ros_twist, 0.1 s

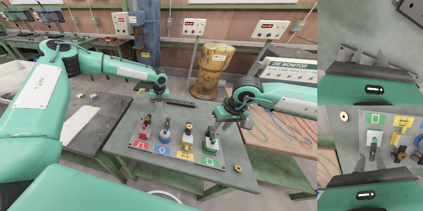R 474 -185 151, 0 0 -100, -26 97 0, 32. L 605 131 91, -1 0 -100, 27 -96 0, 46. Base. Camera 136 19 558, 70 17 -69, 24 -97 0

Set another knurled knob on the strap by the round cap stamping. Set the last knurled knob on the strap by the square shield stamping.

right_twist: {linear: {x: -0.034, y: -0.036, z: -0.028}, angular: {x: 0.00, y: 0.00, z: 0.71}}
right_gripper: {position: 0.032}
left_twist: {linear: {x: 0.199, y: 0.127, z: -0.057}, angular: {x: 0.01, y: -0.03, z: 0.48}}
left_gripper: {position: 0.046}
cmd_vel: {linear: {x: 0.000, y: 0.000}, angular: {z: 0.00}}
